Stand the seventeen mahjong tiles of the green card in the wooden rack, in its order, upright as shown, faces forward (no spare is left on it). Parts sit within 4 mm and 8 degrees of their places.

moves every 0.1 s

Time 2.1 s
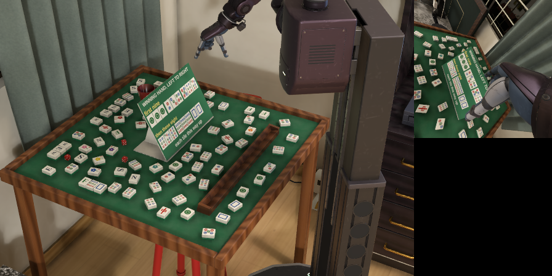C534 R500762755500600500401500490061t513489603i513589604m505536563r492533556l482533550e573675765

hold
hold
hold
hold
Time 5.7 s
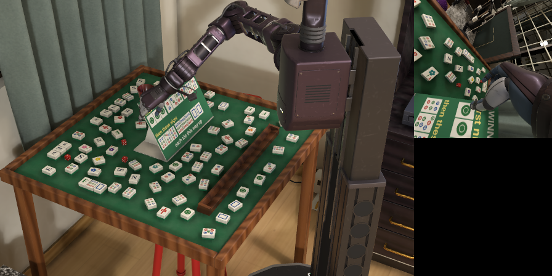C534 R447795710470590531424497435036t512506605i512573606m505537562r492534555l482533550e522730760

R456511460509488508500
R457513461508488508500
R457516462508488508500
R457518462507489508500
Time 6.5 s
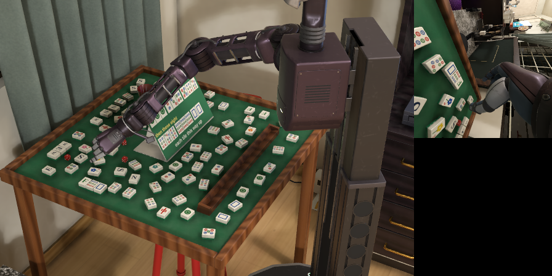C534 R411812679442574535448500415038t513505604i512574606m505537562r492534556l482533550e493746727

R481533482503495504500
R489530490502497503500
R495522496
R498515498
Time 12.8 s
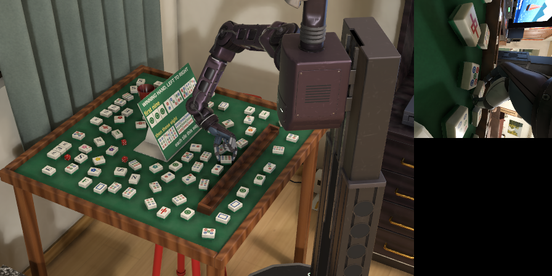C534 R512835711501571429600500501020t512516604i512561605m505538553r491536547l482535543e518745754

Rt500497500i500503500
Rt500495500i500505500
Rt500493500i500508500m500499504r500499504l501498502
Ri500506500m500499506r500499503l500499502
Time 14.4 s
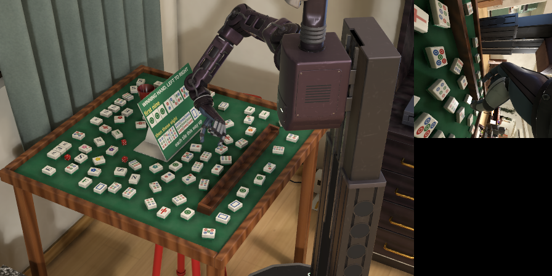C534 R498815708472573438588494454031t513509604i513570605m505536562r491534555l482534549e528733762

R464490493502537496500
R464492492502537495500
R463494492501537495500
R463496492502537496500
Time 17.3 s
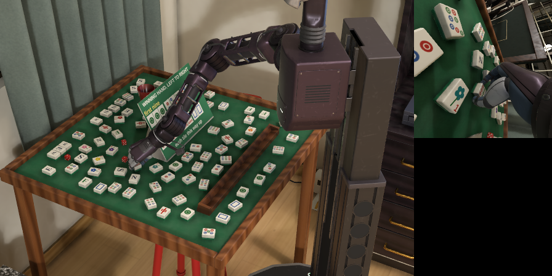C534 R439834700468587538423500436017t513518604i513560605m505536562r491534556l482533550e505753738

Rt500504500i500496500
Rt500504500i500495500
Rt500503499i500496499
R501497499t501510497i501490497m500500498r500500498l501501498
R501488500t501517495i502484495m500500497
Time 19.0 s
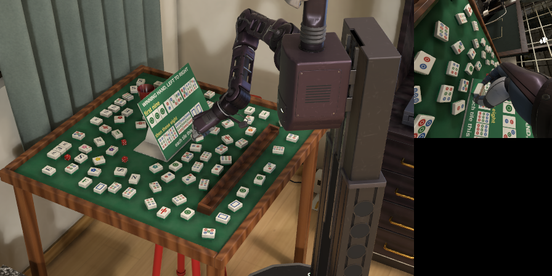C534 R492815714472587541417500444013t513521604i513556605m505537553r492534548l481535543e533738763

R532510544500504500500
R520516546501503500500r500501500
R510520542501503499500
R503522532
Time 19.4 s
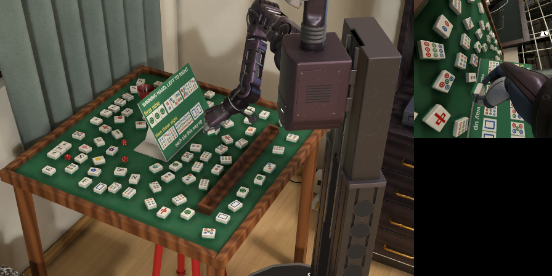C534 R499822733474587543415500448013t513521604i513556605m505537553r492535547l481535542e543731767

R500522521500502500500
R499518511r500501499
R499514505
R499512501
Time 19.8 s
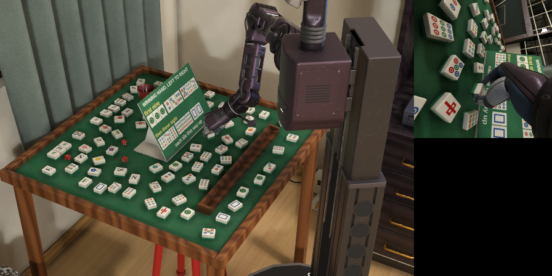C534 R499830738474587543414500449013t513521604i513556605m505537553r492536547l481535542e542734766

R500513500
R500511499e492507497
R500508499
R499504498
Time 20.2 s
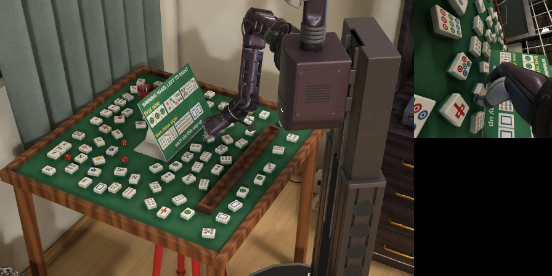C534 R499834738474587543414500449013t513521604i513556605m505537553r492536547l481535542e539737765

R500502499
hold
hold
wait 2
R499500499
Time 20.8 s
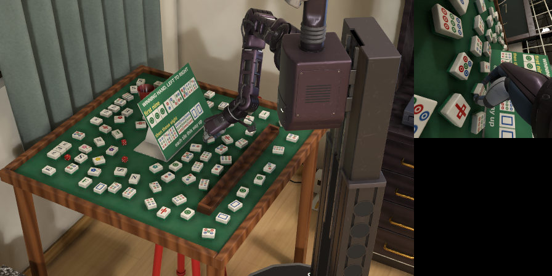C534 R499834738474587543414500449013t513521604i513556605m505537553r492536547l481535542e539737764

hold
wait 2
Rt500509498i501491498
Rt500501500i500499500
Rt500498500i500502500
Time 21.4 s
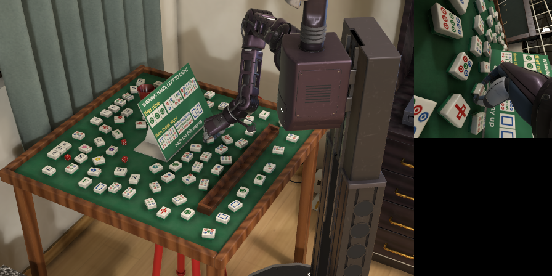C534 R499834738474587543414500449015t512520604i512557605m505537553r492536547l481535542e539738764

Rt500496500i500504500
Rt500490500i500511500m500499502r500500501l500500501
Rt500489500i500511500m500500505r500498505l501498504
Rt500493500m500499506r500499504l500499503
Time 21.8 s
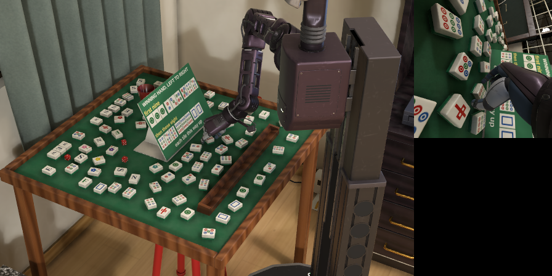C534 R499834738474587543414500449027t512512604i512567606m505537555r492535548l482535544e539738764

Rm500500505r500498503l501498505
Rm500500504r500499504l500500503
Rm500500503
R500499499r500501503l500500501
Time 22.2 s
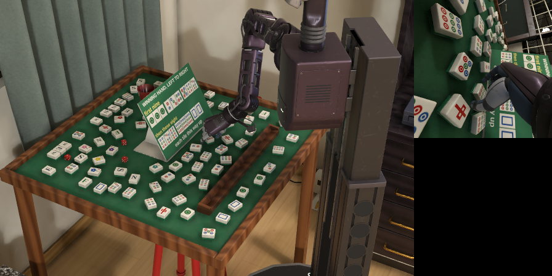C534 R499834738474587543414500449032t512509604i512570605m505536561r492533554l482534548e539738764

R500498499r500500501l500500501
R500493499m500500501r500500501
R500486499l500500501
R500485500
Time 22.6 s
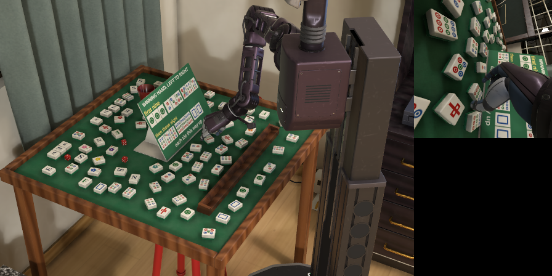C534 R499830738474587543414500449032t512509604i512570605m505536562r492534555l482533549e540735765

Rl501499501
R500498499
hold
hold
R500498499
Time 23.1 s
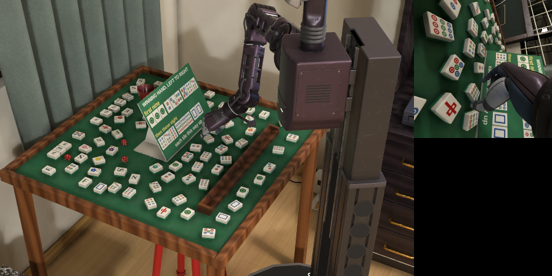C534 R499829738474587543414500449032t512509604i512570605m505536563r492534555l482533550e541734766

R500491499e500491500
R499482499e500482500
R500476499e500476500
R500475499e501475501
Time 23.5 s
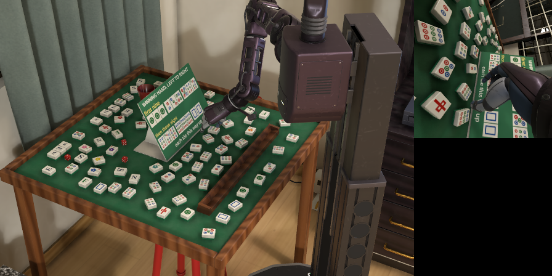C534 R499821738474587543414500449032t512509604i512570605m505536563r492534555l482533550e541727766

R499475499e502476501
R500480499e500479500
R500487499e498486499
Re498494499
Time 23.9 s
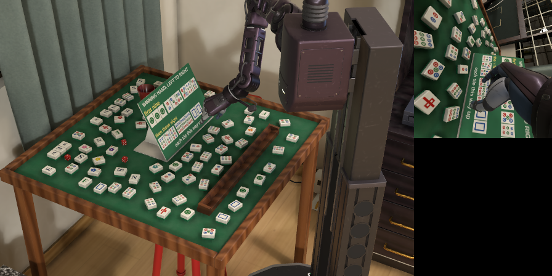C534 R499814738474587543414500449032t512509604i512570605m505536563r492534555l482533550e541719766

hold
hold
hold
hold
R492500489493509501500
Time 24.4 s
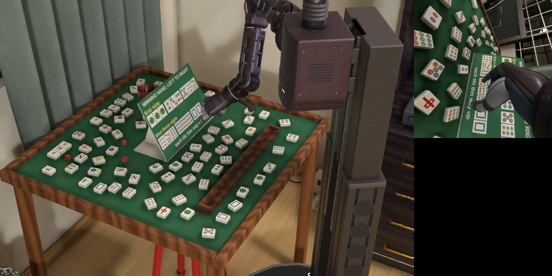C534 R499814737475587542413499450032t512509604i512570605m505536563r492534555l482533550e541719766

R483500479486518503500
R478501472482524504500
R476502470479527504500
R476502470478529503500
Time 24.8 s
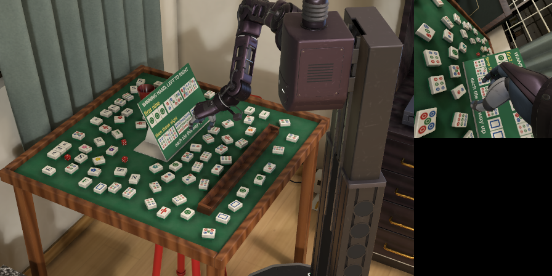C534 R490815725483596524402485487032t512509604i512570605m505536563r492534555l482533550e535726762

R476503470478529502500
R477504471478528502500e480520485
R478505471479528502500
R479506474480527500500
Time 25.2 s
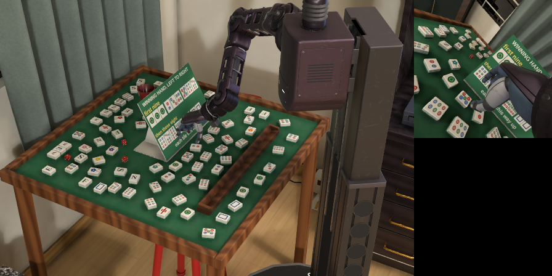C534 R480817712485599499406487533032t512509604i512570605m505536563r492534555l482533550e527734756

R481507476481525499500
R485508480485521499500
R489508484489516500500
R492508489492511500500
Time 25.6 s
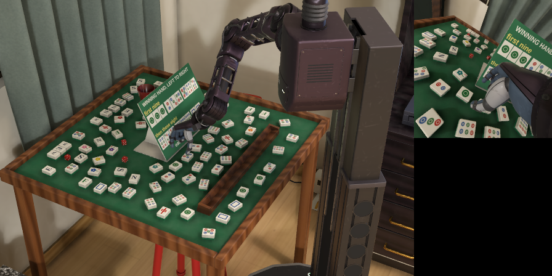C534 R474821704484597482420498560032t512509604i512570605m505536563r492534555l482533550e523741750

R495507493495506500500
R498505496498503500500
hold
hold
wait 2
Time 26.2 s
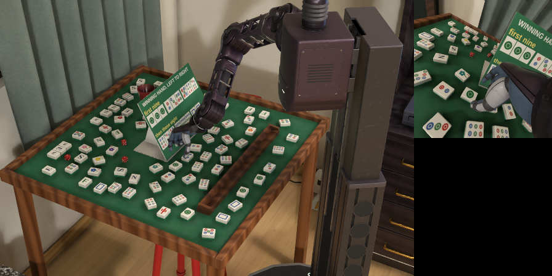C534 R473823703483597480422500563032t512509604i512570605m505536563r492534555l482533550e522744748

R500510499t500505500i500495500
R499520498e496508492
R499523498t500505500i500495500
R499520499t500504500i500495500
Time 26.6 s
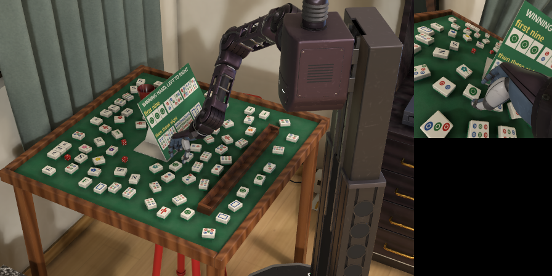C534 R472829703483597480422500563025t512513604i512565605m505536563r492534555l482533550e521747745

R501515499t500504500i500495500
R501510499t500504500i500495500
Rt500504500i500494500
R500502500t500504500i500494500
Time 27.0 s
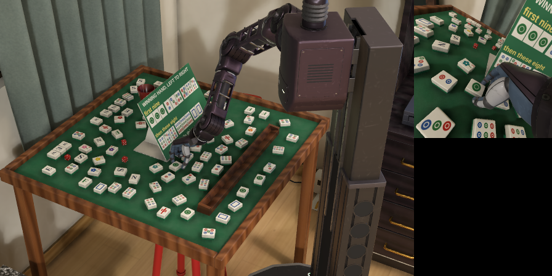C534 R473834703483597480422500563017t513518604i512559605m505536563r492534555l482533550e521750743

Rt500504500i500494500
R500500499t500501500i500498500
Rt500508499i501492498m500500499r500500499l500500499
R500498499t501514496i502486495m500500497r500500497l500500498
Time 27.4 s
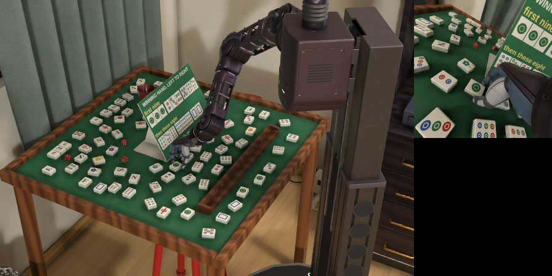C534 R473835703483597480422500563014t513519605i512556606m505536562r492533555l482533550e521750743

R500488499t501518495i503482494
R501476498501498500500m500500497l501500498
R504468491504491500500t502519494i503482494m500500497r500500498l501500498
R508466483509483500500t502519495r500500498e495484508
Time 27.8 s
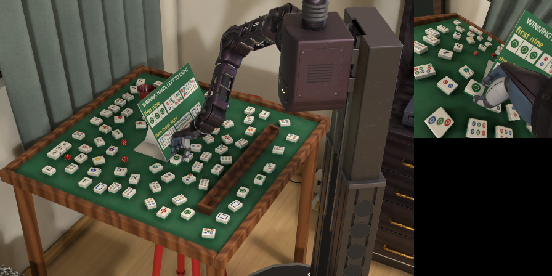C534 R474824700485597482417497556013t513520604i513555605m506537558r492533552l483533547e521746746

R511471474514474500500m500500497r500500498l500500498e491488503
R514478469517468500500e489494497
R516485466519466502500m500500497r500500498l500500498e489501492
R517489466520466504500e488505488
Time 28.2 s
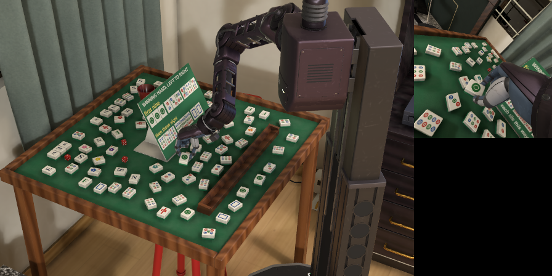C534 R480816688486599502402486511013t513520604i512555605m506537555r492533550l483533545e517743745

R518493465520467505500
R520495464521467506500m500501499r499501499l500501499e502520485
R520496462522468508500e524535486
R521499463523470509500e535542484
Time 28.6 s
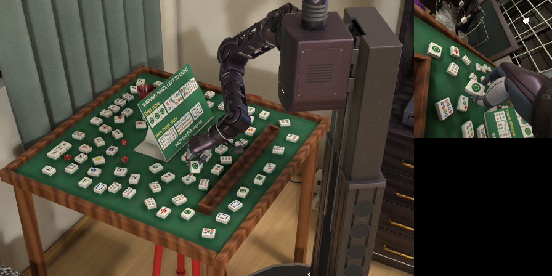C534 R488813674471593523410482460013t513520604i512555605m506537553r492534548l482534544e518752739

R522501463524471511500e536540479
R522504463525473513500m500500499r500501499l500501499e530535475
R522507463525475514500e527531471
R521509464525478514500e527528470
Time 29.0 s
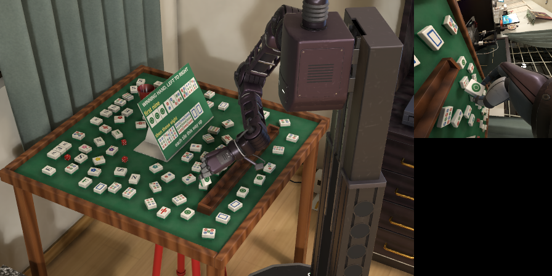C534 R496815659443573537436489424013t513520604i512555605m506537553r492535548l482535543e531768728

R518511469522482513500e527523472
R514513475518487511500e525518476
R509514483511492507500e518511483
R506513491506496503500e512506490
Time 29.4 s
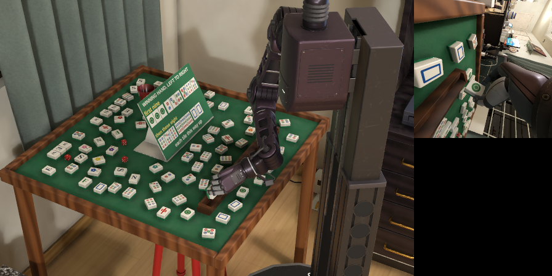C534 R501820650427555541450499413013t513520604i512555605m506537552r492535548l482535543e542775718

R502508496503498501500e509503496
Re508502499
hold
Re506501500
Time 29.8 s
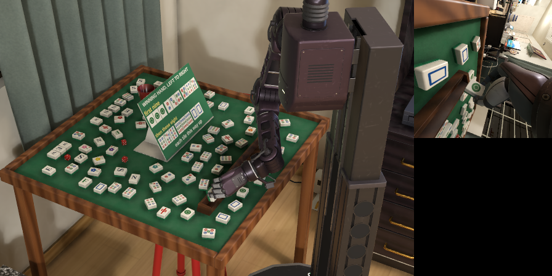C534 R501821650427554541451500413013t513520604i512555605m506537552r492535548l482535543e545776716

hold
hold
hold
R497508499e506501498
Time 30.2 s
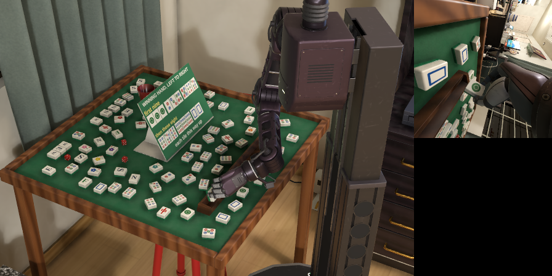C534 R501821650427554541451500413013t513520604i512555605m506537552r492535548l482535543e546777717

R495514499e510502496
R495514499e506502496
R496510499
R497506498
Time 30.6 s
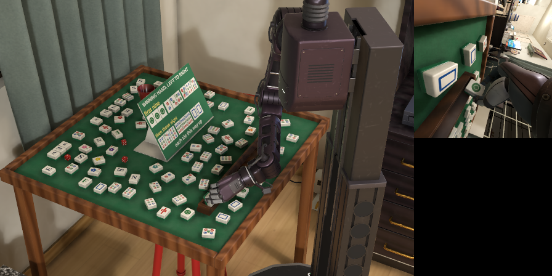C534 R499826650427554541451500413013t513520604i512555605m506537552r492535548l482535543e548777715

R498502497
hold
hold
hold
R500500499499500499500t501510498i502491498
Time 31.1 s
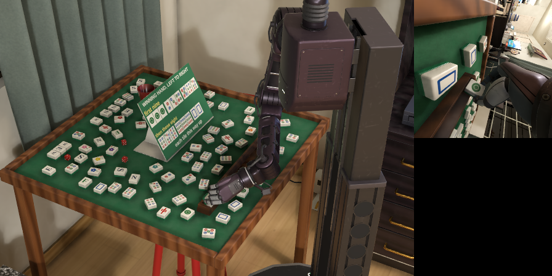C534 R499827649427555541451500413014t513520604i512555605m506537552r492535548l482535543e548778714

R500500499499500498500t501500500i500499500
R500500499498500497500t500498500i500502500
R501498499498500497500t500496500i500504500
R504494497499500497500t500491500i500511500m500499502r500500502l500500501
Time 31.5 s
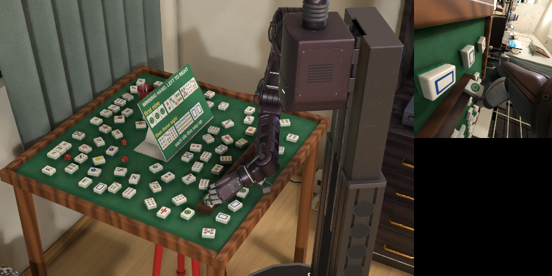C534 R499826649429559539451500413019t513517605i513559606m506537553r492535548l482535543e548777715

R509489496498501497500t500489500i500512500m500500505l501498502
R513484499491507494500t500493500m500500506r500499505l500499504e520500504
R515482505484514490500m500500505r500499503l500499503e535500505
R517485510478520488500i500501500m500500505e540498505
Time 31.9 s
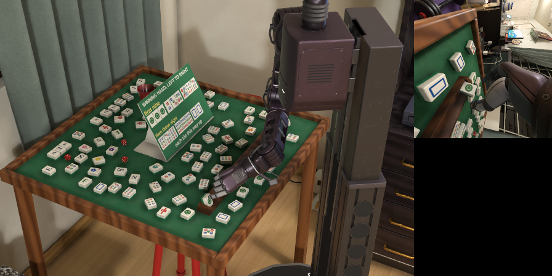C534 R505820650442573537440492421032t513508605i513570605m506537559r492534552l482533547e556777717

R518490513475524488500t500501500r500500502l500500501e538496505
R519493514474527488500t500501500l500500501e542493502
R519495515475528488500e540492502
R518497515475528489500r500500502l501500501
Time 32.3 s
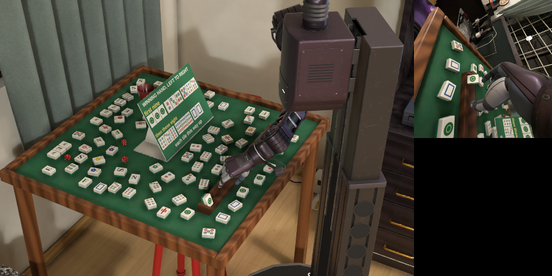C534 R514818656470593523412482456032t513509605i513570606m506537562r492534554l482533548e573775719

R516499515476529490500l501500501
R516500517477530491500l500500501
R515501518477530492500l500500502
R514503518478529494500
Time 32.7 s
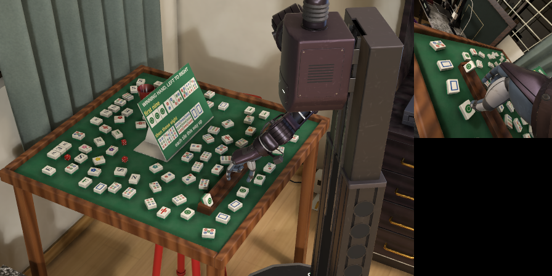C534 R522818663487599497401487503032t513509605i513570606m506537562r492534555l482533550e585770720

R512505517481528495500e523487502
R510507515485525495500e518490501
R507508513488520496500
R504508509491514498500
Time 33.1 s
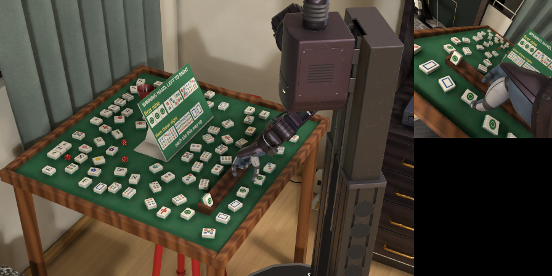C534 R526821669490597479407498538032t513509605i513570606m506537562r492534555l482533550e593765721

R503508505495509499500
R501505502498504500500
R500502500
hold
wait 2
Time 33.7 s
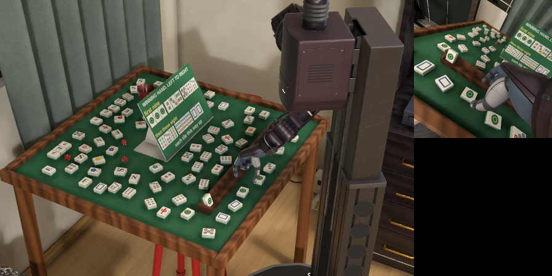C534 R526823670489597477410500543032t513509605i513570606m506537562r492534555l482533550e595764721

R499510499t500505500i500496500
R499519499
R499522499i500495500
R499520499t500504500i500495500
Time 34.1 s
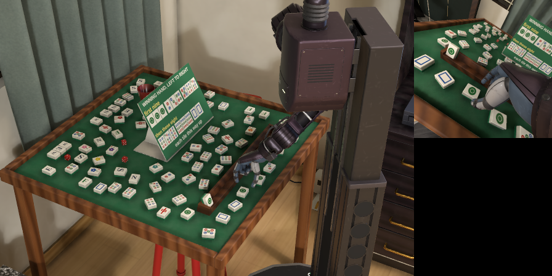C534 R526829670488597477410500543025t513513605i513566606m506537562r492534555l482533550e595765719

R499516499t500504500i500494500
R500510500t500504500i500494500
R500505500t500504500i500494500
Rt500504500i500494500
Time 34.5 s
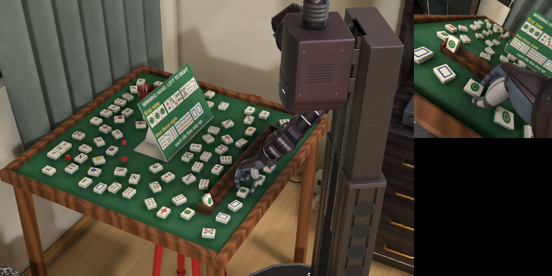C534 R526834670488597477410500543017t513518605i513559606m506537562r492534555l482533550e594766718

R499501499t499505500i500494500
Rt499501499i500497499
Rt500508498i501491497r500500499l500500499
R499498499t501515496i502485495m500500497r500500497l501500498
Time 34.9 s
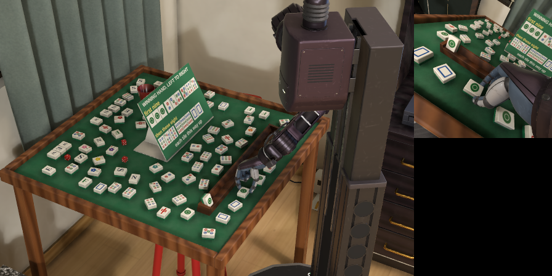C534 R526834670489597477410500543015t513519604i512556605m506537562r492534555l482533550e594766718

R499488499t502519495i503483494e500498505
R499477499501499500500l501500498e501496508
R498469496505493501500i503483494m500500497r500500498l500500498e499496509
R494465493509486503500r500500498
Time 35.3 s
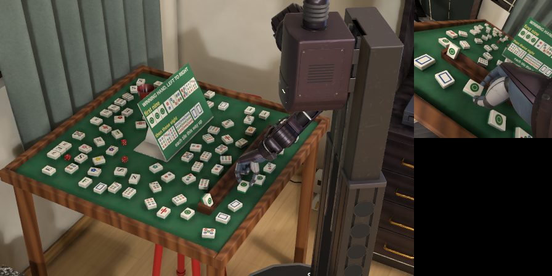C534 R526825670489597479408498539014t513520604i513555605m506537558r492534552l482533547e594765721

R490470490515479504500m500500497r500500498l500500498
R487478488519474506500
R486485487521472507500m500500498r500500498l500501498
R486490487522472507500
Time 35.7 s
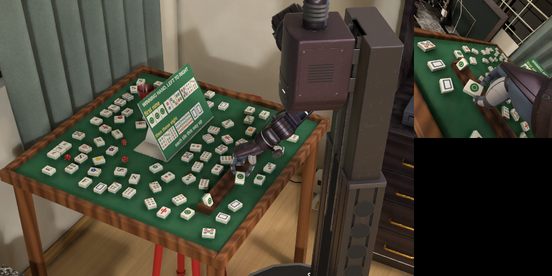C534 R521815666484599499401484503014t513520604i513555605m506537555r492534550l482533545e587767723

R487494487523473508500m500500498r500501498l500501498e475510502
R487496487524473509500e475509502
R487499488524474509500e477508500
R488501488524475510500e479507499
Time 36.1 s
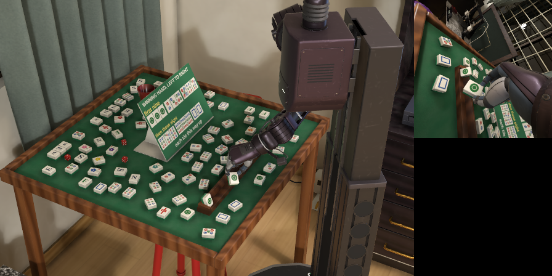C534 R516813662467592524411479459014t513520604i513555605m506537553r492534548l482534543e578771723

R488502488524476511500t502519495m500501499r499501499l500501499e479507499
R489504488524477511500e480506498
R489507489524479510500
R490509491522482510500
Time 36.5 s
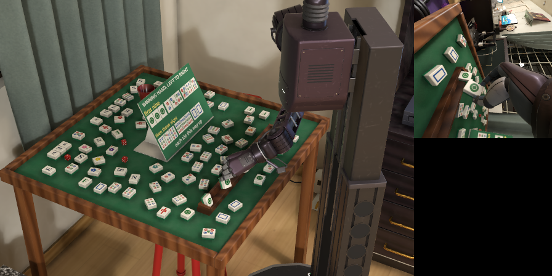C534 R510814657443572539434488426014t513520604i513555605m506538553r491535547l482535543e569774722

R492511492518485509500
R494511494514488507500
R496512496510492505500
R498511497506495503500
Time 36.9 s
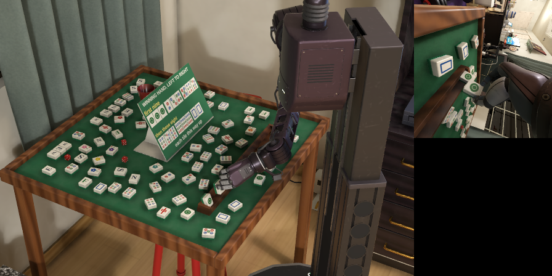C534 R507818655428556541450499414014t513520604i513555605m506538553r491535547l482535543e565775720

R499507498
hold
hold
hold
hold
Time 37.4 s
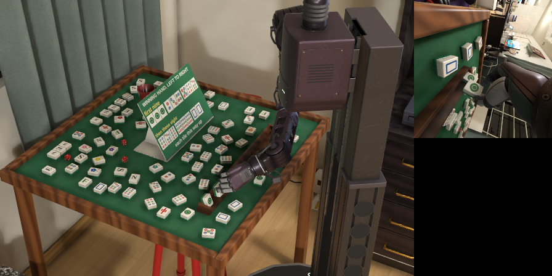C534 R507820655427554541451500413014t513520604i513555605m506538553r491535547l482535543e565776720

R496507499
R494514499
R494513499
R496509499
